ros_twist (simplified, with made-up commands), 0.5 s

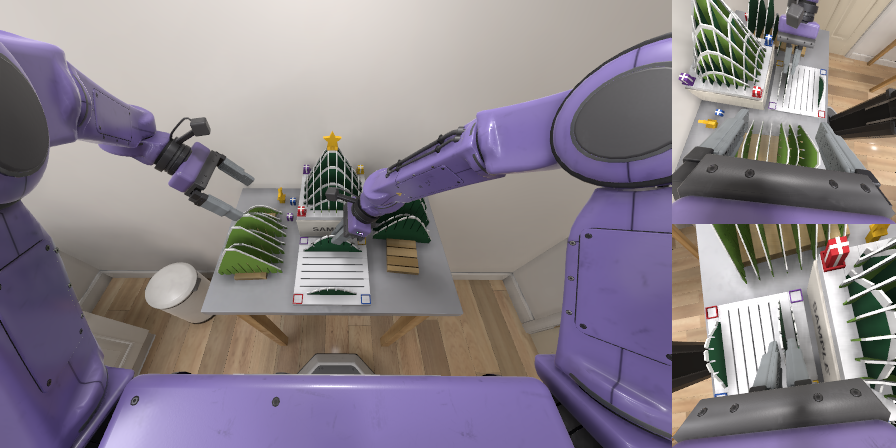R 455 -2 975, 0 48 -88, 100 0 0, 13. L 462 212 1132, 0 -65 -76, -100 0 0, 94. Base. Head 0 54. Camera 123 0 1502, 58 0 -81, 1 -100 0

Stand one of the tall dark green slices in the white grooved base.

right_twist: {linear: {x: 0.004, y: -0.027, z: 0.117}, angular: {x: 0.00, y: 0.00, z: -0.02}}
right_gripper: {position: 0.013}
left_twist: {linear: {x: 0.000, y: 0.000, z: 0.000}, angular: {x: 0.00, y: 0.00, z: 0.00}}
left_gripper: {position: 0.094}
cmd_vel: {linear: {x: 0.000, y: 0.000}, angular: {z: 0.000}}
head: {pan: 0.00, tilt: 0.00}
